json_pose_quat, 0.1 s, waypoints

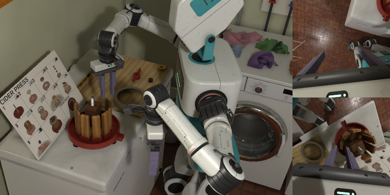R 431 -69 211, 0 1 -100, 86 51 1, 32. L 270 340 259, 0 0 -100, 0 -100 0, 128. Base. Camera 377 1271 1243, -6 -78 -62, -100 5 5
{"right": {"position": [0.431, -0.069, 0.211], "rotation": [0.000, -0.496, -0.869, -0.005], "gripper": 0.032}, "left": {"position": [0.270, 0.340, 0.259], "rotation": [0.001, 1.000, 0.001, 0.000], "gripper": 0.128}, "base": [0.000, 0.000, 0.000]}

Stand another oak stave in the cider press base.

{"right": {"position": [0.437, -0.150, 0.221], "rotation": [0.002, -0.557, -0.830, -0.002]}}
